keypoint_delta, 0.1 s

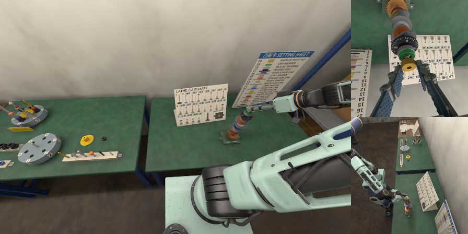R 417 455 431, -32 78 53, -86 -1 -50, 32. Base. Camera 805, 0 78 63, 100 0 0

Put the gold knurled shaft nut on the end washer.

R500503500492499496508499504 B500500500
